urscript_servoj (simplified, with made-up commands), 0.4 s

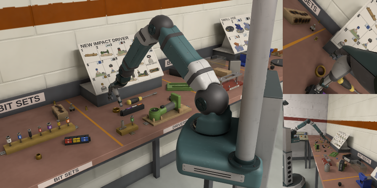R joints 33 44 93 5 0, 611 -339 63, 0 0 -100, 84 -54 0, 96, tips 15 -12 123, 21 102 125, 4 102 125. Torso joints 755. Base. Camera -27 878 690, 34 -85 -40, -94 -35 -4
servoj([0.5751, 0.7755, 1.6221, 0.0937, 0.0008])
rq_move(0)
set_thumb([0.015, -0.012, 0.123])
set_index([0.021, 0.102, 0.125])
set_middle([0.004, 0.102, 0.125])
set_torso([0.755])
set_base([0.000, 0.000, 0.0000])

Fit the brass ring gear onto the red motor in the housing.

servoj([0.5736, 0.8005, 1.6225, 0.0684, 0.0019])
rq_move(58)
set_thumb([0.015, 0.005, 0.125])
set_index([0.022, 0.093, 0.125])
set_middle([0.004, 0.090, 0.125])
set_base([0.000, 0.000, -0.0001])
